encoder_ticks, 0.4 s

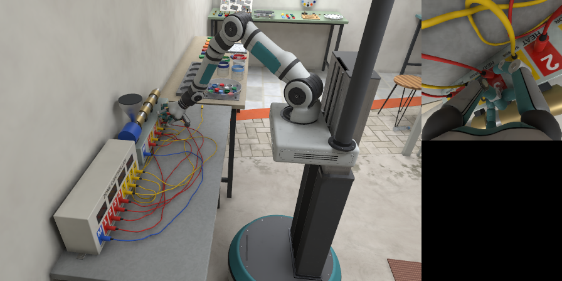R joints 30 52 101 -58 -24 33, 688 -264 48, 70 -1 -71, 71 -1 70, 38, tips 0 28 100, 18 -7 144, 15 20 106, -17 21 107, -18 -6 144. Torso joints 736. Base. Camera 290 1095 872, 9 -82 -56, -99 -11 0
2391,2639,3196,1392,1774,2428,38,0,28,100,18,-7,144,15,20,106,-17,21,107,-18,-6,144,736,0,0,2048

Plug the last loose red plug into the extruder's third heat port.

2393,2639,3194,1387,1774,2432,38,0,28,100,23,-8,144,15,20,106,-16,22,108,-35,-9,148,736,0,0,2048
